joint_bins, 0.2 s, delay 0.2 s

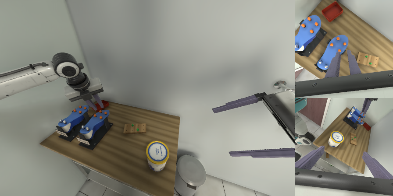R joints 44 53 -15 110 -70 91 -64, 424 -170 271, 8 78 -62, 91 20 36, 128. L joints 97 70 -84 111 78 -89 -99, 499 372 205, 36 11 -93, 62 -77 15, 23. Torso joints 245. Base. Camera 156 21 535, 81 20 -55, 24 -97 0

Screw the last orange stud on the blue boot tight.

done
